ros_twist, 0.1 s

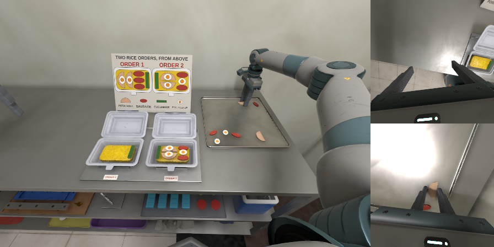R 695 -590 837, 0 0 -100, 98 -21 0, 35. L 645 427 1053, 0 0 -100, 0 -100 0, 128. Base. Head -19 44. Camera 134 -27 1347, 68 -23 -69, -32 -95 0

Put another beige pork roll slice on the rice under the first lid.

right_twist: {linear: {x: 0.000, y: 0.000, z: 0.000}, angular: {x: 0.00, y: 0.00, z: 0.00}}
right_gripper: {position: 0.032}
left_twist: {linear: {x: 0.000, y: 0.000, z: 0.000}, angular: {x: 0.00, y: 0.00, z: 0.00}}
left_gripper: {position: 0.128}
cmd_vel: {linear: {x: 0.000, y: 0.000}, angular: {z: 0.00}}
head: {pan: 0.00, tilt: 0.00}
